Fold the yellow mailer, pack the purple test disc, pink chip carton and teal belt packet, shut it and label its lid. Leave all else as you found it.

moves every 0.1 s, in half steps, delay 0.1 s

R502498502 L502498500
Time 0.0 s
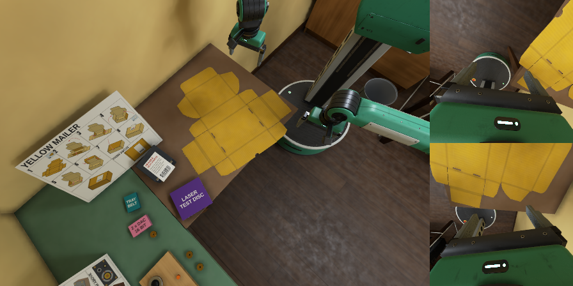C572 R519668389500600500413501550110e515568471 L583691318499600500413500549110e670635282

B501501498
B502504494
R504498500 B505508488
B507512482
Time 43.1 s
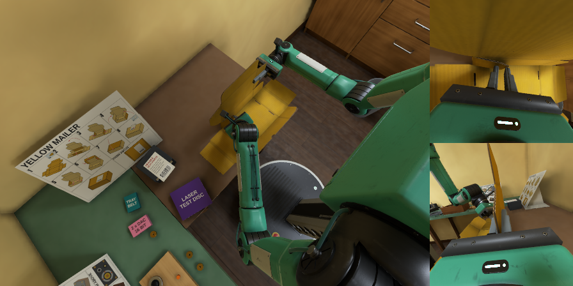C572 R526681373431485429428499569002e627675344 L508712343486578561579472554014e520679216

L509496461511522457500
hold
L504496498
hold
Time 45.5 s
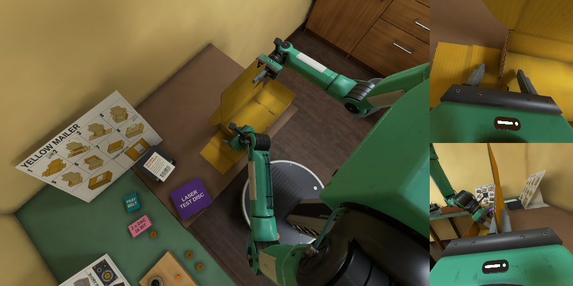C572 R526681373431486429428500569002e627675344 L504719327457580542570500572074e528679210

R500504502 L502502496502500502460
R498504504 L502500496502500502460
R498504504 L500500496502500502460
L500502498502500502460
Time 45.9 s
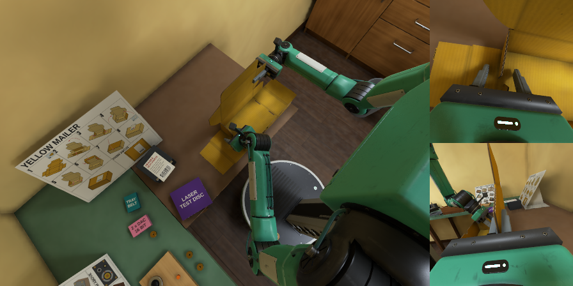C572 R526681373431486429428500569002e626675344 L504719326457580542569500572045e528680210

L500502498502500502473
hold
L504504498
hold
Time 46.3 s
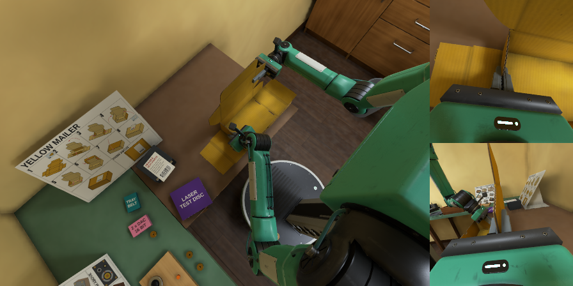C572 R525681373431486429428500569002e626675345 L504719326456579542569500572003e528679210

hold
R502502500500500500511
hold
hold
R500498500502500500500
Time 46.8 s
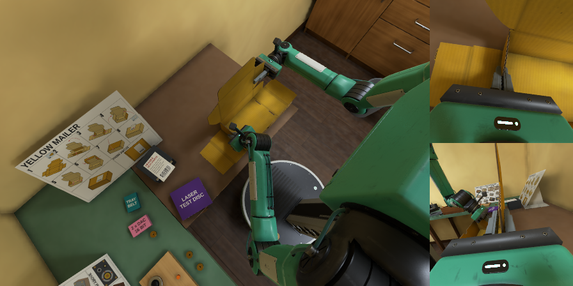C572 R526682374431486429428500569013e626675345 L504719326456579542569500572003e529680210

hold
hold
R511500509
R532504528e514490523
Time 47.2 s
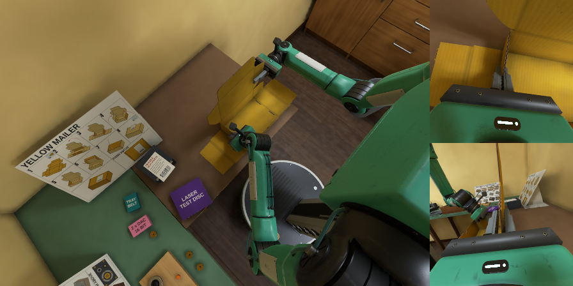C572 R526682374431486429428500569013e626675345 L504719326456579542569500572003e529680210

R558510556500500498500e523484538
R578514578498500498500e526478550
R572520580495506486500
R547528564488516467500
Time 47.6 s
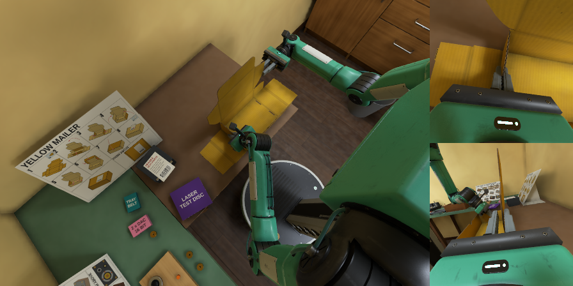C572 R538685387431487429428501570013e630672352 L504719326456579542569500572003e529679210

R517532541482526449500
R496536526477532434500
R485538519475536426500
R483538519476536424500
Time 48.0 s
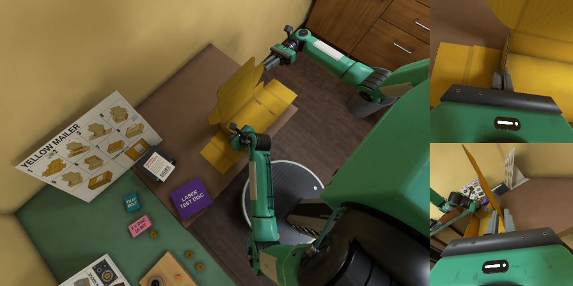C572 R541692396418508444450537578013e640670353 L504719326456579542569500572003e529679210

R483538519476536424500
R483538519473536426500
R487536517477534434500
R489526513482528447500
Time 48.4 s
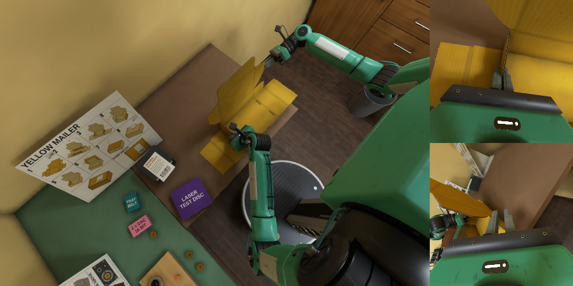C572 R537700400420544460498566575013e648667356 L504719326456579542569500572003e529679210

R493514508489518465500
R498506504
hold
R500498496500500500500
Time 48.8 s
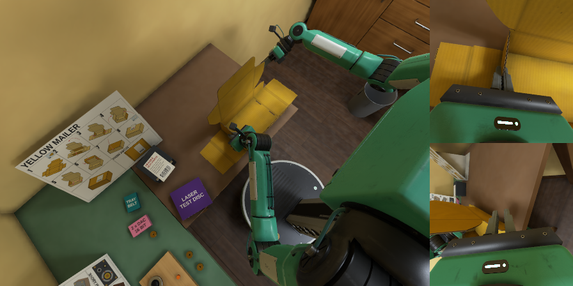C572 R536704402427558464520569570013e647665361 L504719326456579542569500572003e529679210

hold
hold
R502532472499504492500
R510560443497508484500
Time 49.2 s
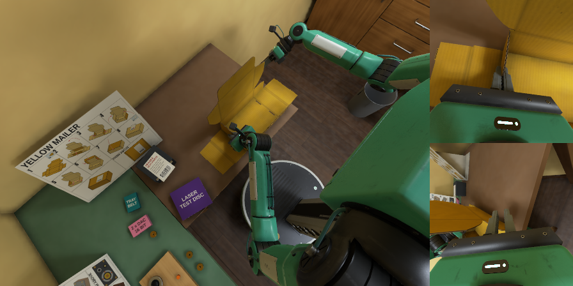C572 R536704402427558464520569570013e648665361 L504719327456579542569500572003e529679210

R534550416497506486500
R555514410
R550498399
R526498394502500500500
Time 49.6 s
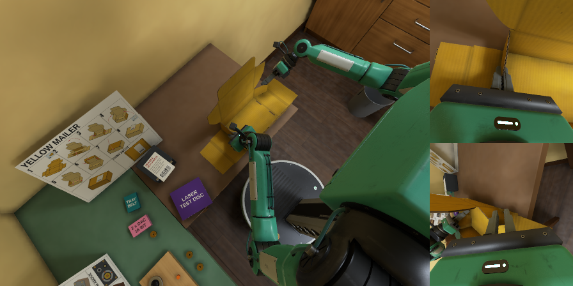C572 R544712385430563466529568568013e657667352 L504719327456579543570500572003e529679210

R489498399506502498500
R460498411512504497500
R439500431525510494500
R433500453535514493500
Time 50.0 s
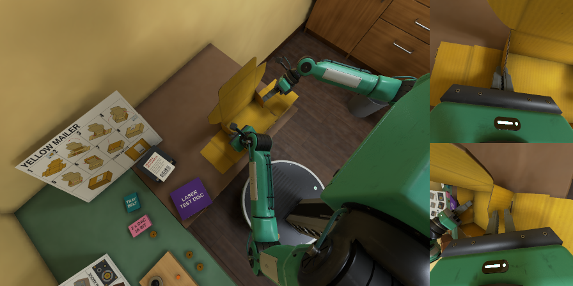C572 R541712366431567472531563571013e664669342 L504719326456579543570500572003e528679210

R432498477541520489500
R436496497543522487500
R449494514541524487500
R464496521533522486500
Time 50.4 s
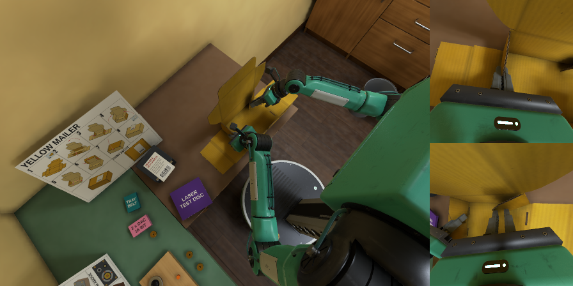C572 R527712362435576502546538580013e653675331 L504719326456579542569500572003e529679210

R483498515521514492500
L500504498
hold
hold
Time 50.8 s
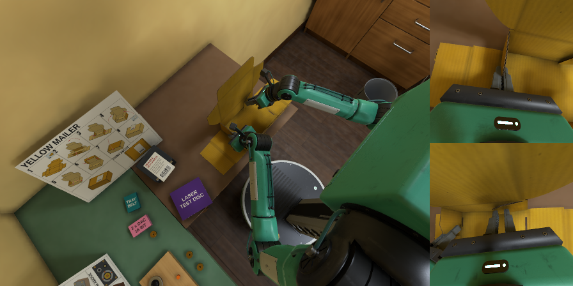C572 R524712364439578517554525580013e646678325 L504719326455579542569500573003e529679210

hold
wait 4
R506500498496498500500
R543502493478488504500
R585502492457476511500
